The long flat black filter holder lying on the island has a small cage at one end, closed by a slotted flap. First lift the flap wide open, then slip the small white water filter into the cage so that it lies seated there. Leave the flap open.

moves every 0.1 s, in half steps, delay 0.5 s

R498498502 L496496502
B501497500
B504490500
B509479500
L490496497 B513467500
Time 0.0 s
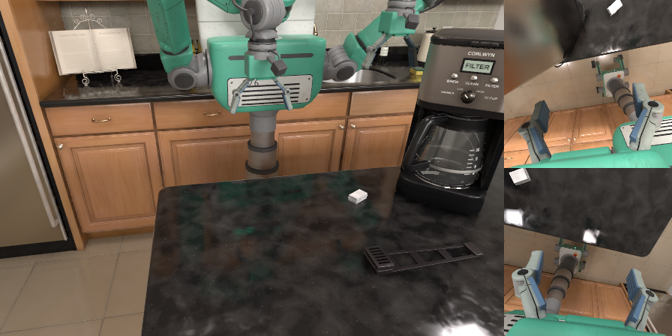C529 R505564441500600500402500478116e439484490 L588545472500600500402500478116e637496542

R484500495 B517457501
B520448501
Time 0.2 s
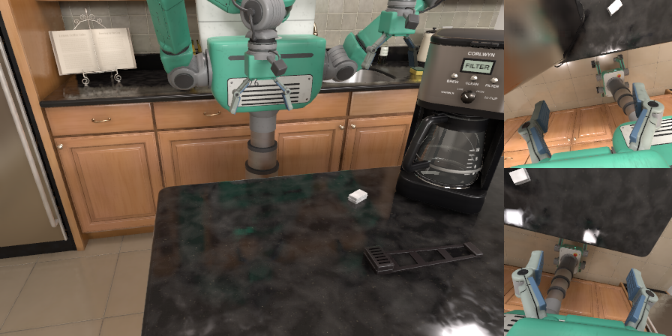C529 R505564441500600500402500478116e439484490 L588545472500600500402500478116e637496542

B523442500
B524438500
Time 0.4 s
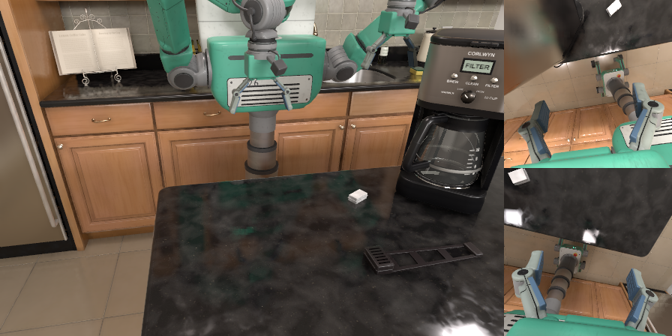C529 R504564441499600500402499478116e438484489 L587545472499600500402499478116e636496541

B526437500
B526435501
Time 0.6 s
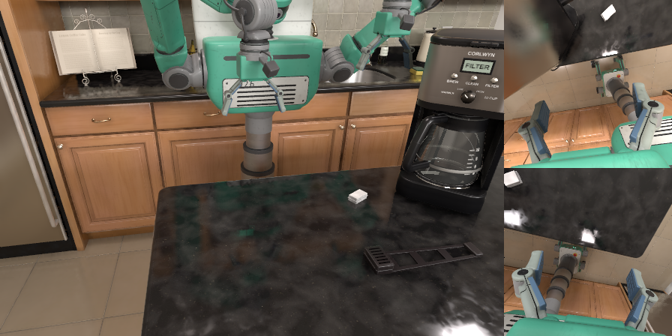C529 R498564436499600500402499478116e432484485 L581545467499600500402499478116e630495536

B526436501
B525439500
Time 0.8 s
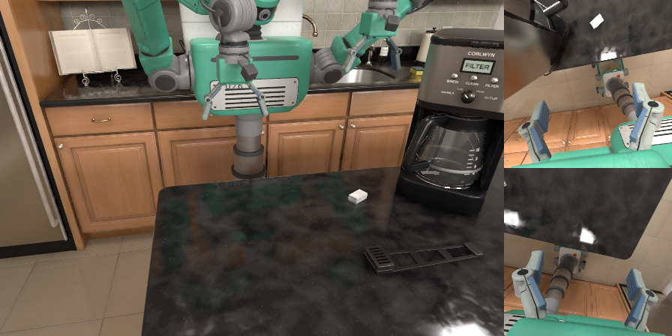C529 R486564429500600500402500478116e422484479 L570545460500600500402500478116e620495530

B523444500
B520449500
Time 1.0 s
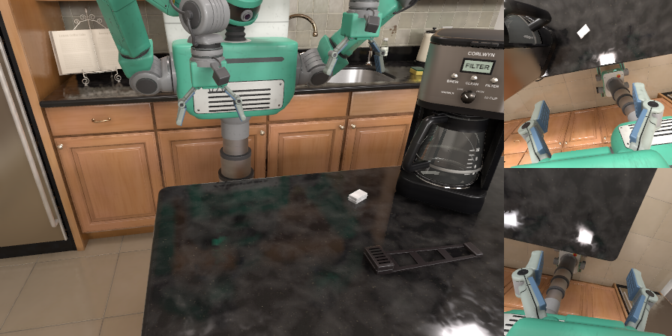C529 R474565421500600500402500478116e411484472 L557545452500600500402500478116e609495522

B516457500
B513467500
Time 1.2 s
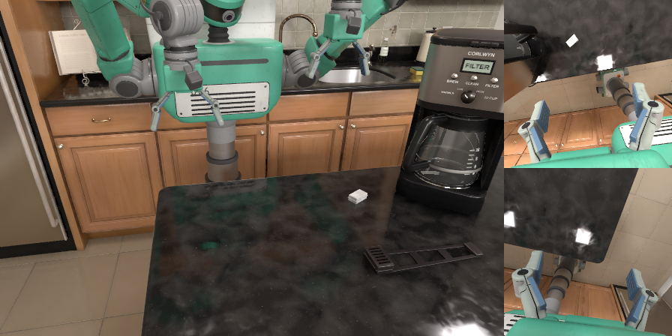C529 R465564415500600500402500478116e400484463 L549545446500600500402500478116e598495515

B509478500
B505489500
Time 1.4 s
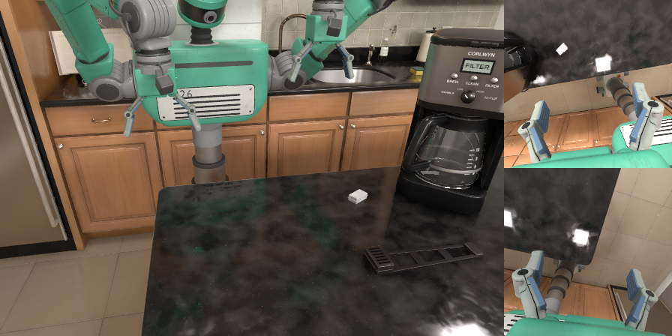C529 R454564407500600500402500478116e389484455 L538545438500600500402500478116e587496508

hold
hold
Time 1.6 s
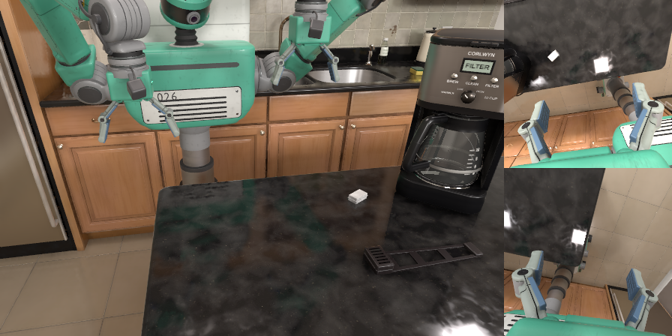C529 R443565399500600500402500478116e380484449 L526545430500600500402500478116e578496501

hold
hold
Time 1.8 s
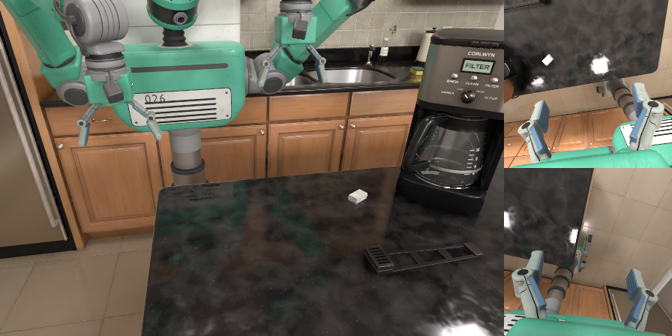C529 R436565395501600500402501478116e374484445 L519545426500600500402501478116e571496497

hold
hold
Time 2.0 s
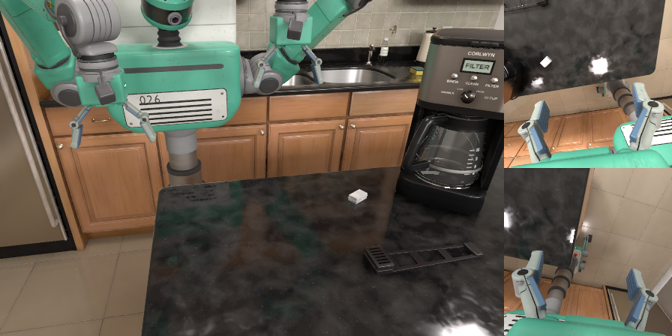C529 R435565394500600500402500478116e372484443 L518545425500600500402500478116e569496496

hold
hold
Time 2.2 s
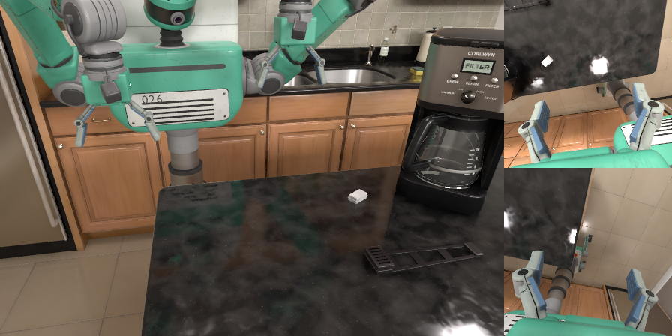C529 R437564395500600500402500478116e372484443 L520545426500600500402500478116e570496496

hold
hold
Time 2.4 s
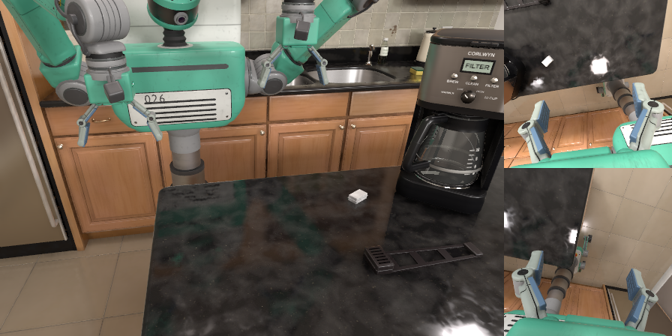C529 R437564395499600500402499478116e372484443 L521545426499600500402500478116e569496495

L503504494500494500460
L511512483500486500460
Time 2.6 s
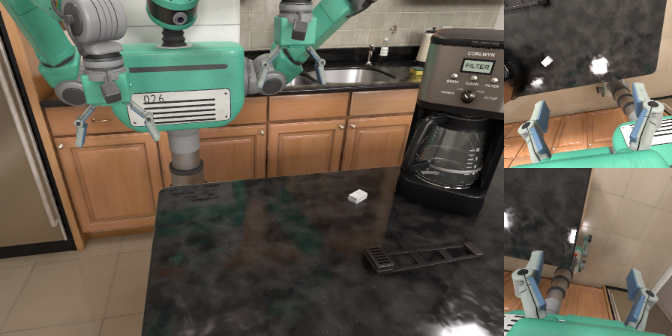C529 R436564394500600500402500478116e371484443 L520545426500600500402500478116e568496495

L525526466500472500460
L538540448500458500500
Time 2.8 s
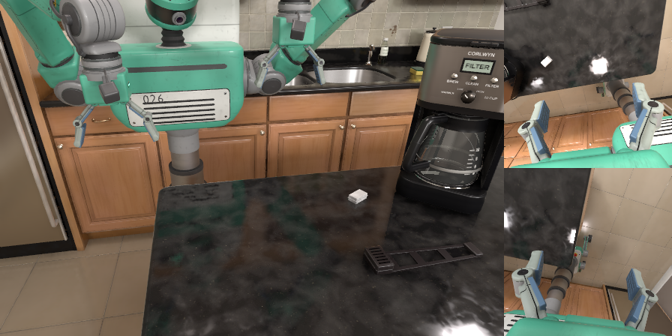C529 R436564394500600500402500478116e371484443 L519545426500600500402500478116e568496495

L550554429500444500470e494516458
L557562419500436498500e491522447
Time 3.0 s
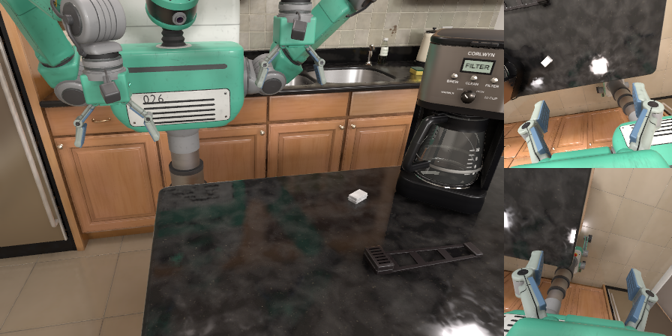C529 R436564394500600500402500478116e371484443 L520545426500600500403500478116e568496495

L560566412500432498500e487526443
L562568412498430498500e482528437
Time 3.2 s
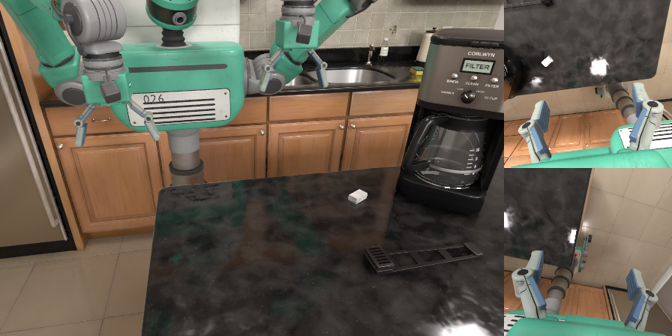C529 R436564395500600500402500478116e371484443 L522547423500600500404500472109e568496494

L564568412498430498500e482534435
L564568412498430498500e480540430
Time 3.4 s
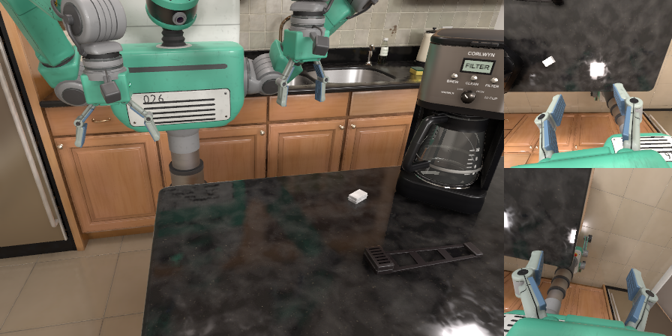C529 R436564395500600500402500478116e371484443 L526552417499600501410500456076e568497492

L564568412498430498500e475548424
L562568410498430498500e471556422
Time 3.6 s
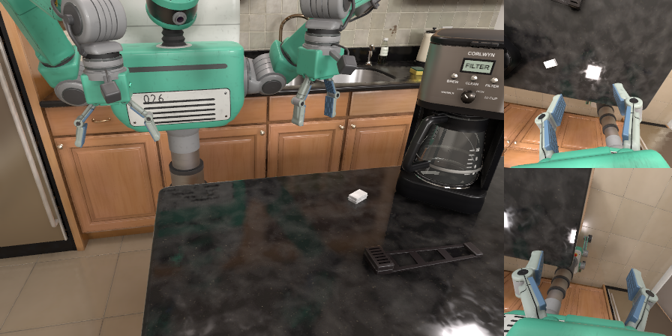C529 R436564394500600500402500478116e371483443 L533559409499600501423500437073e568499487

L560570412498432498500e469568418
L559572416498434498500
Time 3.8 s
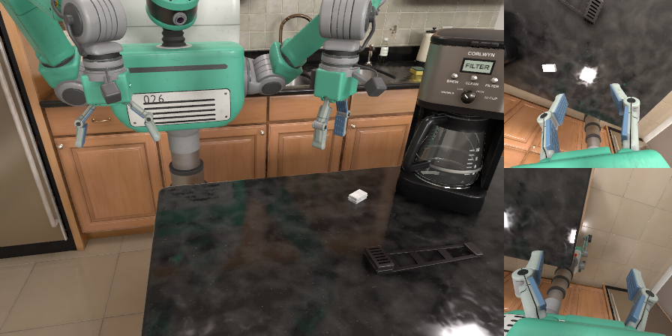C529 R436565394500600500402500478116e371484443 L538564402499600501436500423069e566501481

L546574434498448498500
L530570455498464498500
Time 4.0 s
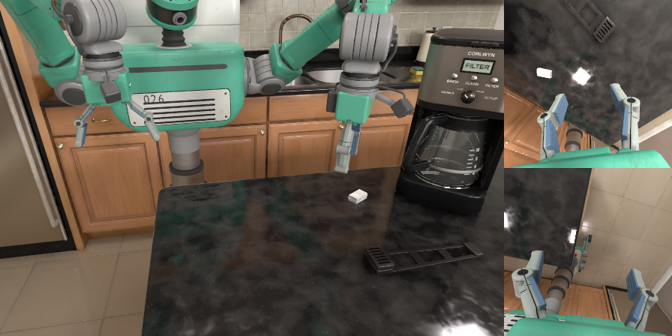C529 R436564395500600500402500478116e371484443 L545571393500600501457501410069e564505474

L514554479496482500500
L502534496
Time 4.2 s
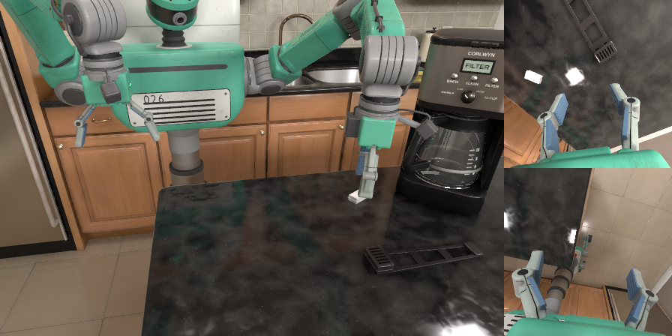C529 R436564394500600500402500478116e371484443 L553580381500600501486501401069e562510467

L498514502498498500500
hold
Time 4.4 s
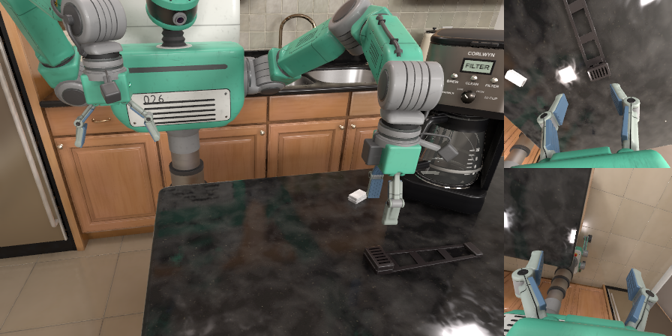C529 R436564394500600500402500478116e371484443 L560588373500600501508501400069e559518459

hold
hold
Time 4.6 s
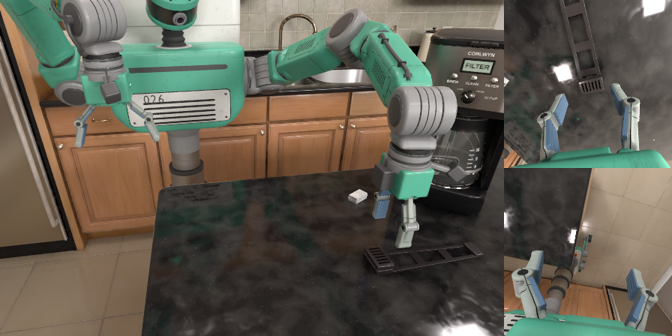C529 R436565394500600500402500478116e371484443 L563596369500600501519501402069e556524453

hold
hold
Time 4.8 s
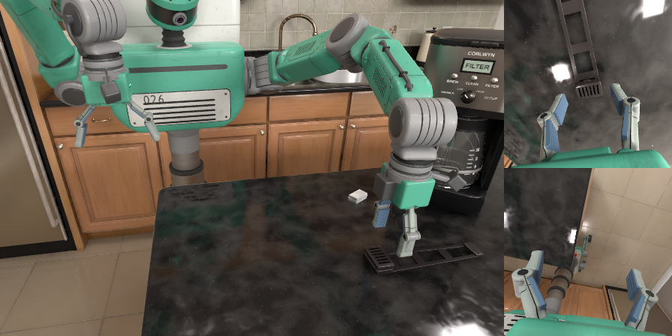C529 R436564394500600500402500478116e371484443 L563599369499600500520500402069e557527453

L496494504
L494492505
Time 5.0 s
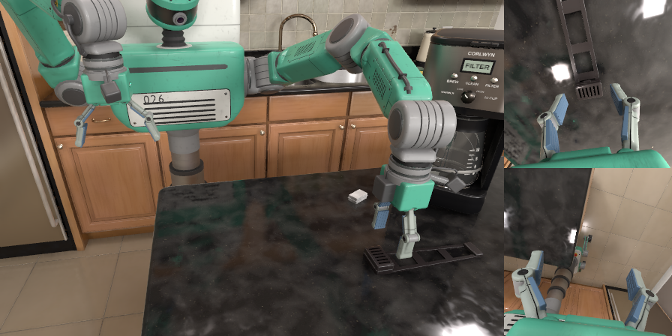C529 R436564395500600500402500478116e371484443 L563599368500600500520500402069e557527452

L494492505
L494494505
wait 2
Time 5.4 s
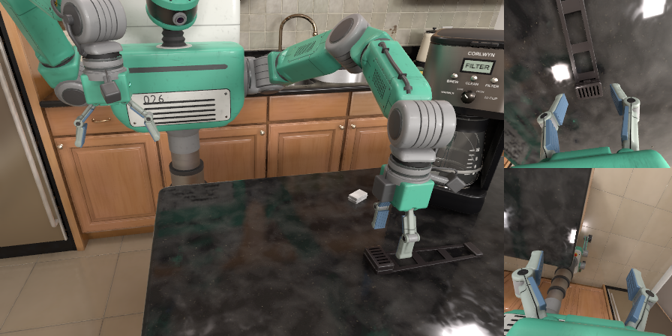C529 R436564394500600500402500478116e371484443 L563599368500600500520500402069e557527452

R498498500500500498460 L496508502500502498500
R500500500500500498460 L496520502
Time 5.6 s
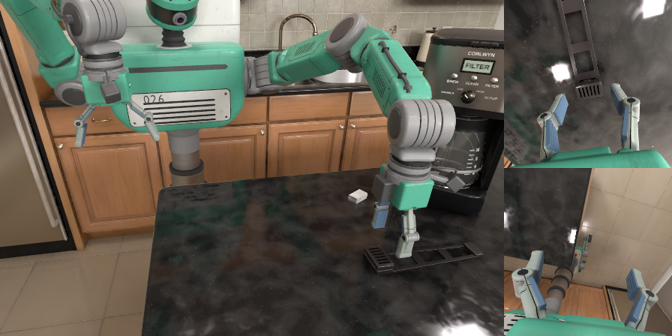C529 R436564394500600500402500478116e371484443 L563599369500600500520500402069e557527453

R506502497502500496460 L496536502
R510504495501500494500 L496542502500502500500
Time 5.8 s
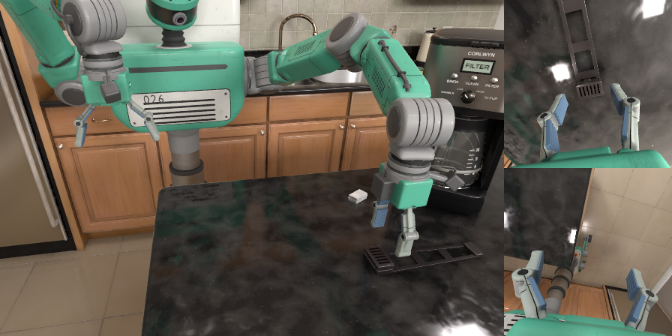C529 R436564394500600500402500478116e371484443 L562598369500600500520500402069e557526453

R515506493501500490460 L496538502e503530488
R517508490501500488460 L496526502500502500474e503526492
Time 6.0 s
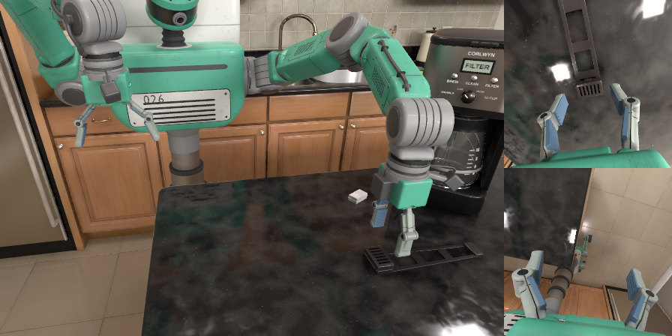C529 R436564394500600500402500478116e371484443 L562598369500600500520500402069e557526453

R521510488501500486460 L498512502
R527512486503500486460
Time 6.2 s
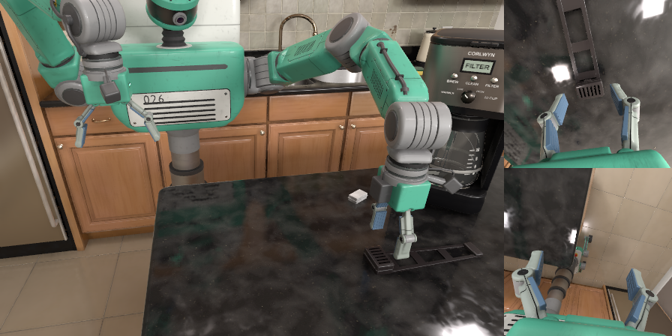C529 R437565394500600500402501478116e371484443 L562601369500600500519500402069e557527452

R533514483502500482468
R537516483504500480500
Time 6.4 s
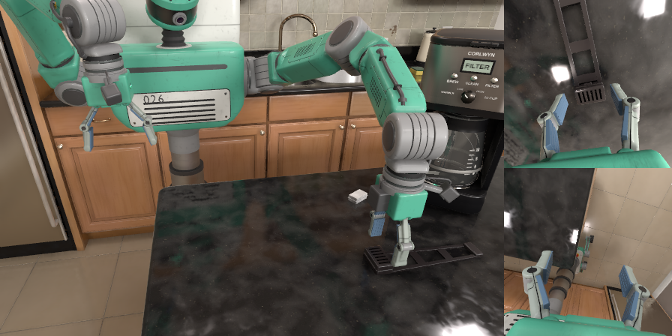C529 R438565394502600501402502478099e371484442 L562604369500600500519500402069e557529452

R540518480504500478500
R540520478504500476500
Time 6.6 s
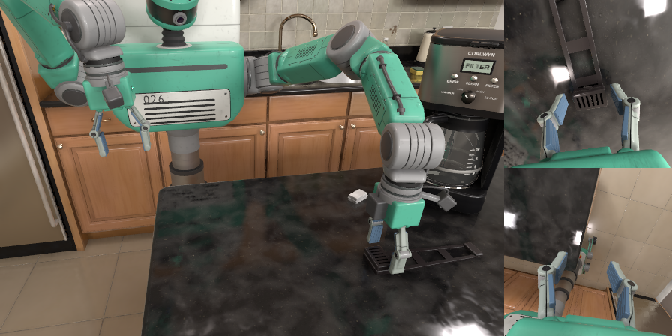C529 R440566393506600501403506478056e371485440 L562609369500600500518500402069e558531451

R542522476504500474500 L490496505500506500500
R542520476504500474500 L480494506500516500500
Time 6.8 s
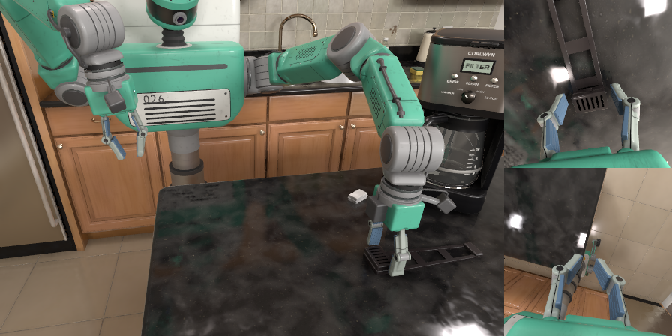C529 R442567391510599502403510478022e371487438 L562610369500600500518500402069e558531451

R542520478504500476500 L465494509500530500500
R544520478502500476500 L453494510500540500500
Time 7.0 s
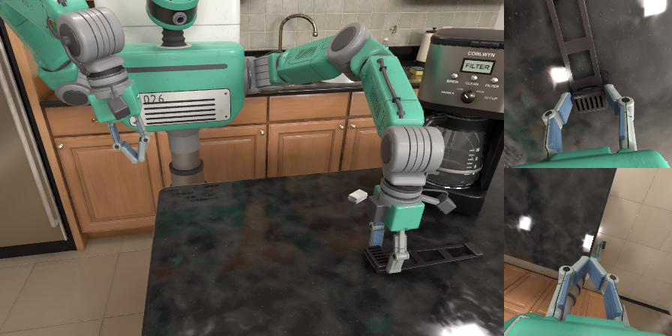C529 R447570389518598504404518478000e371490434 L562610369500600500518500402053e558531451

R544520478502500476500 L445494513500548500500
R542520476504500476500 L443494513500552500500
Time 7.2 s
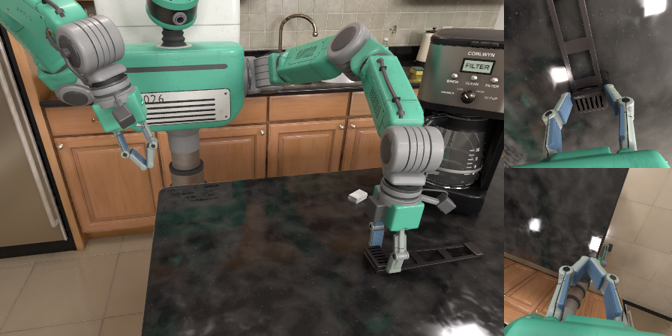C529 R452572387526596505406526479000e371493430 L562610369500600500518500402053e558531451

R542520476504502476500 L441494513500552500500e494500497
R542520476504502474500 L441494513500552500500
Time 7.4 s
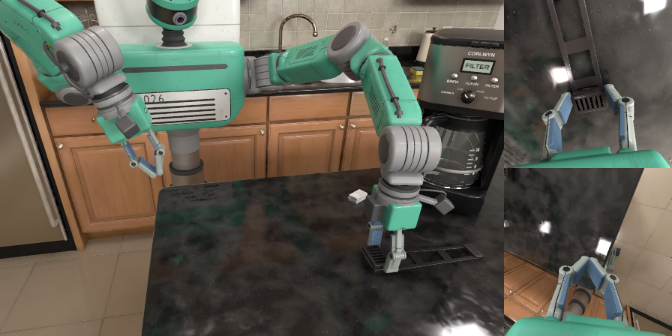C529 R456574384534594507409535479000e370497426 L560610369500600500513500401053e558531451

R544518478504500474500 L439496514500550500500
R544520478504500474500 L437496514500550500500
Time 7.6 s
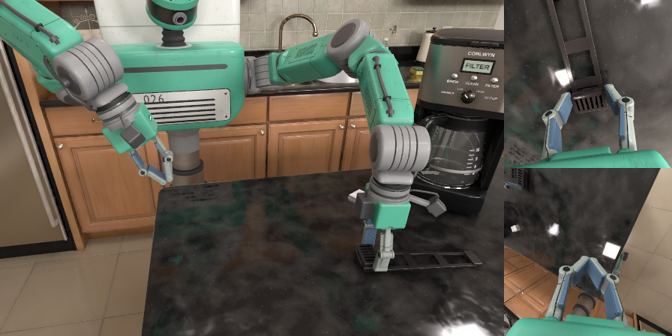C529 R461577382542590508412543480000e370501423 L556609370500600500499500400053e557529452

R542520478504500476500 L437496514500552500500
R542522476504500476500 L437496516500552500500
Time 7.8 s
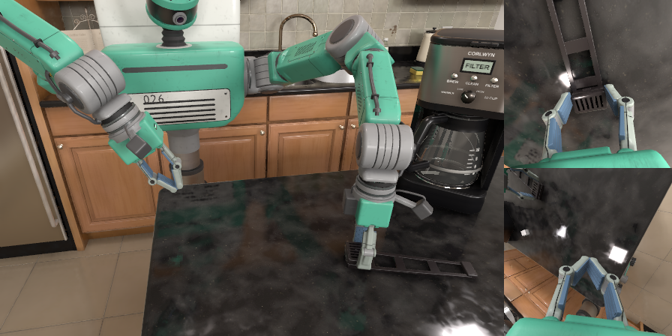C529 R466579379549587510416550480000e371506419 L550609371500600500481500402053e556527452

R542520478504500476500 L435496518500552500500e487506489
R542522480502500476500 L435496518500550500500e487508489
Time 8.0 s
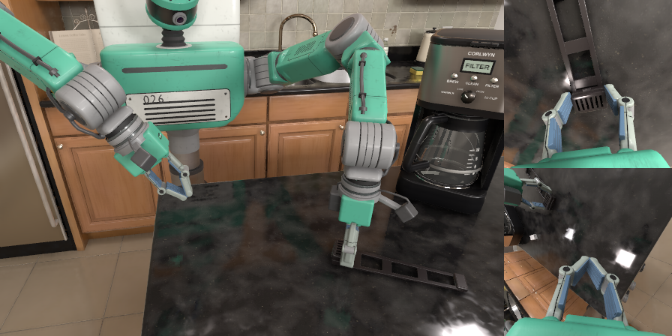C529 R470581377556582511420557482000e371511415 L545609372500600500463500407053e556527452

R538522480502500478500 L435496518502550500500e485508489
R533524483502502480500 L433496518500552500500
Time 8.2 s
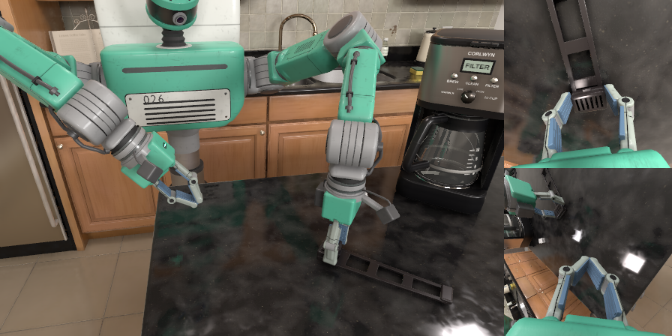C529 R475584374563576512426565482000e372517412 L538609373500600500447500415053e555526452

R525526486503502484500 L434498520500552500500
R519528490501500488500 L432498520500552500500
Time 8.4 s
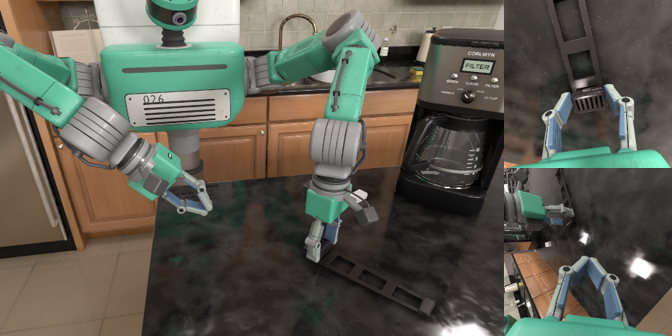C529 R480586372569571514431571484000e373524408 L532609374500600500432500426053e554525452

R512524495501500492500 L432498522500550500500
R502522500 L434498522500550500500
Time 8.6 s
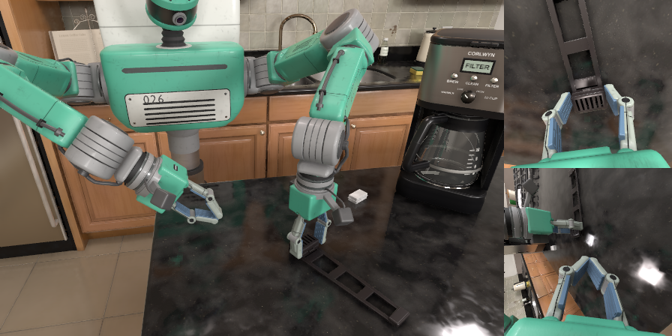C529 R484589369575565515437576484000e374531406 L526609375500600500420500440053e553525451

R498518504 L436498524500550500500e481512486
R498514504 L438496522500548500500
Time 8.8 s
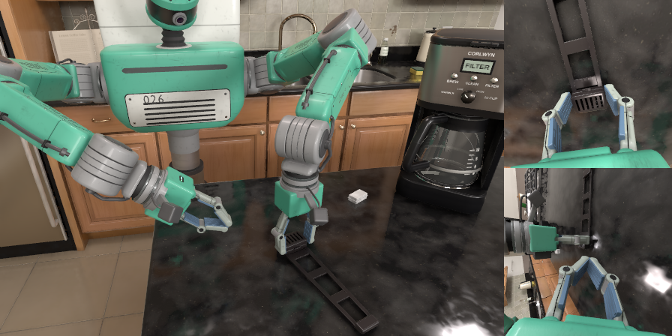C529 R488591367579559515443581485000e376537404 L519609377500600500411500455053e551524450

R498510502 L451500518500536500500
R498506502 L469498513500524500500
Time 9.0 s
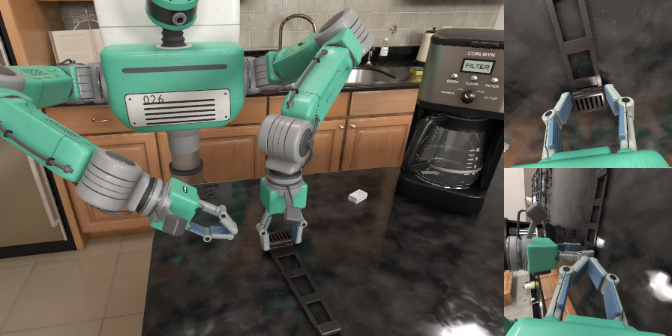C529 R490594366581556516446583486000e377543403 L514609378500600500405500468053e549524449

L485498507
hold
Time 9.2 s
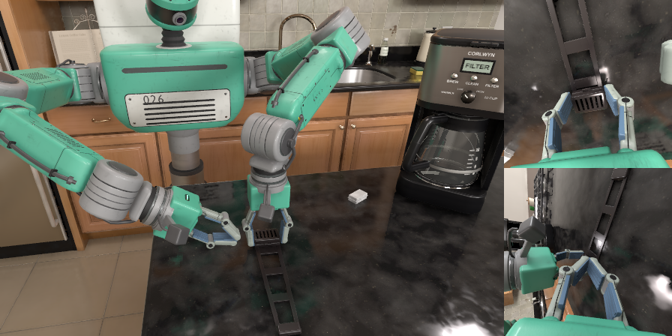C529 R491597365583554516448584487000e377546402 L506609381500600500400500490053e547523449

hold
hold
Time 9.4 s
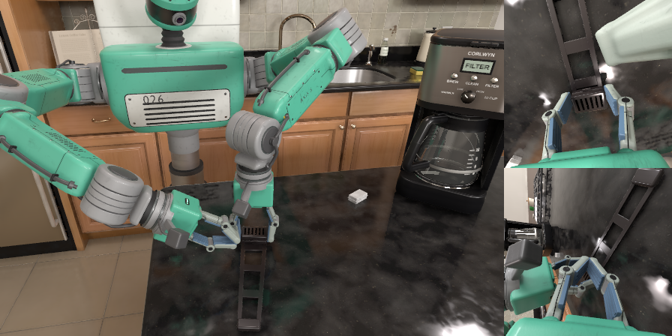C529 R491599366583554516448584487000e377547402 L499609383501600500400501508053e545524448

L500496502500500500500
hold
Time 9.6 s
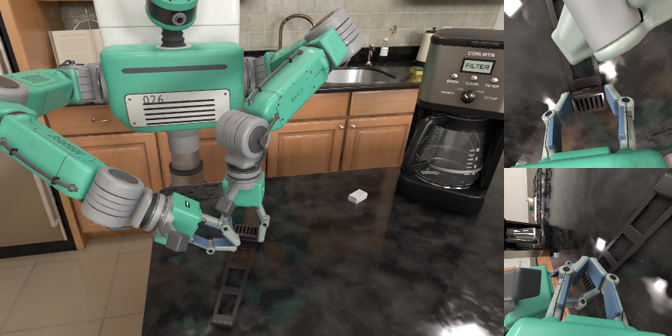C529 R491600366583554516448584487000e377547402 L496610383501600500401501515053e544524447

R498494504
hold
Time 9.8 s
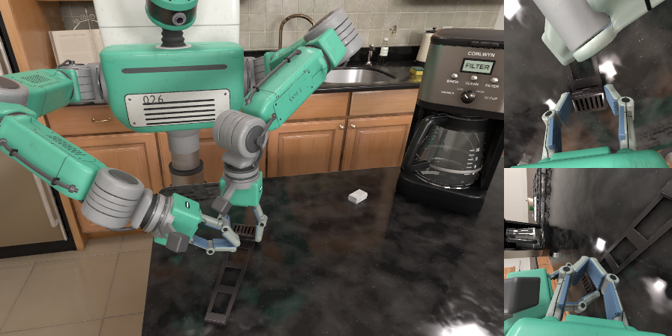C529 R491600366583554516448584487000e377547402 L495610384501600500402501518053e543524447

R496494504
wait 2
R502512502
R502530502
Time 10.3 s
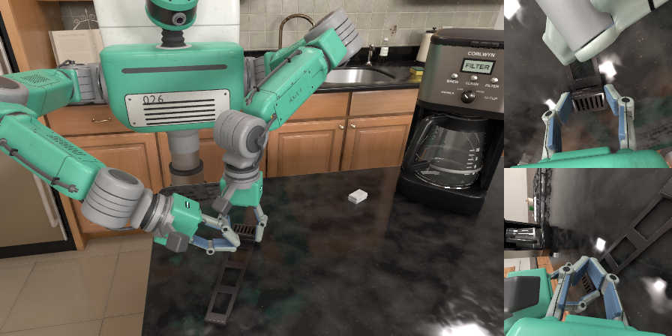C529 R491600366583554516448584487000e377547402 L495610384500600500402500518053e543524447

R502546502e512546495 L500498502
R502550500498500500500
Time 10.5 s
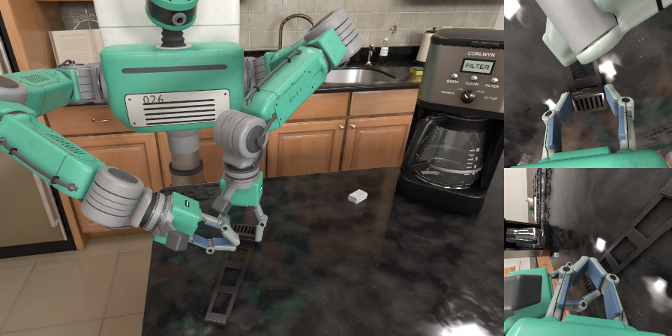C529 R491600366583554516448584487000e377547402 L495610384500600500402500518053e543524447

R500546502
R500532504
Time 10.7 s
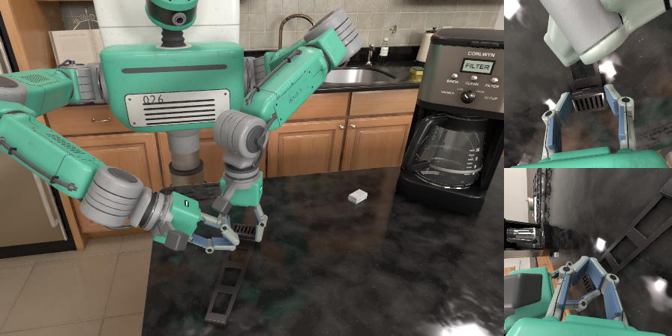C529 R491600366583554516448584487000e377547402 L495610384500600500402500518053e543524447

R498514502 L498492504
L498488502
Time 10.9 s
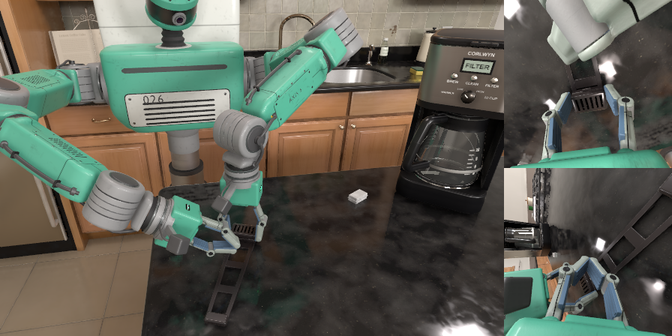C529 R491603366583554516448584487000e378549402 L495609384500600500402500518053e543524447

L498482504498500500500
L498478504494500501500
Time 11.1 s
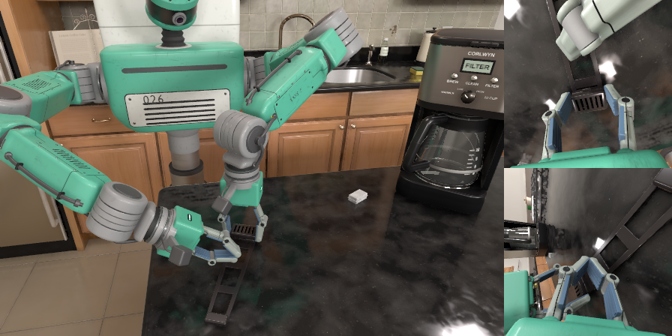C529 R491608366583554516448584486000e378553401 L495610384500600500402500518053e543524447

L499474508486502503500
L501476508478500504500
